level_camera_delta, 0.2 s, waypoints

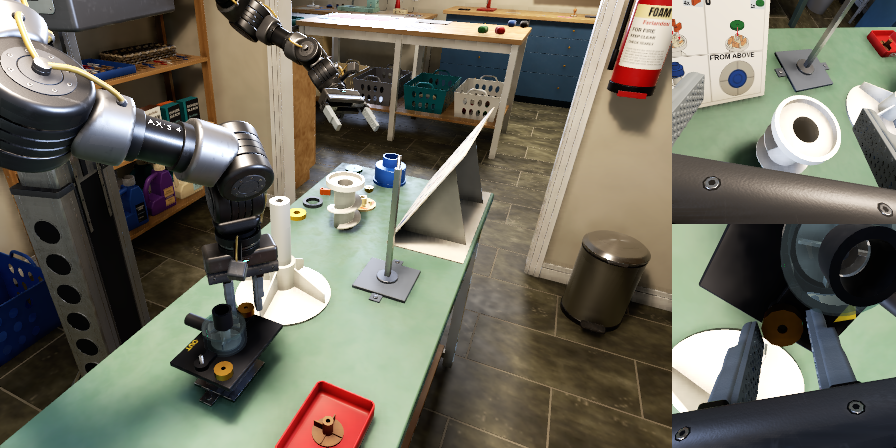R -141 511 593, 0 100 -1, -92 0 -38, 33. L 62 371 1140, 42 41 -81, -84 -17 -52, 110. Base. Camera 1356, 1 51 86, 100 -2 0

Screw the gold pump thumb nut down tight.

R500500500500479500497 L500500500 B500500500
